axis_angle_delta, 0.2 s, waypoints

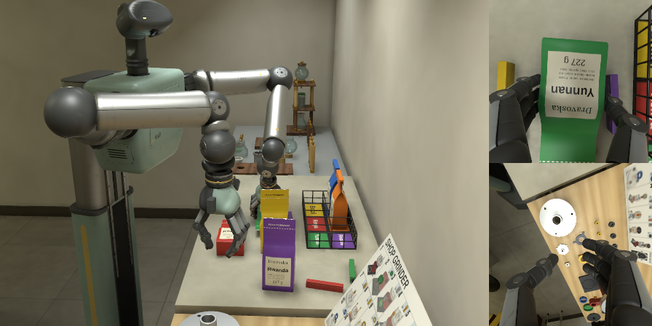R 450 -362 274, 0 0 -100, 100 1 0, 38, tips 0 -29 145, 23 27 146, 0 27 147, -23 27 146. L 357 345 38, -10 41 -91, 97 23 0, 88, tips 0 56 145, 23 -50 147, 0 -50 147, -23 -50 146. Base. Camera 843 -1321 821, -31 89 -32, 95 33 -1

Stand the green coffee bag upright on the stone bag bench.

right position: 0.0 0.0 0.0; thumb: 0.0 0.0 0.0; index: 0.0 0.0 0.0; middle: 0.0 0.0 0.0; ring: 0.0 0.1 0.0
left position: 0.0 0.1 -0.2; rotation: -0.33 -0.94 -0.08 0.2; gripper: 6.9; thumb: 0.0 -0.8 0.0; index: 0.0 1.1 0.0; middle: 0.0 1.0 0.0; ring: 0.0 0.1 0.0
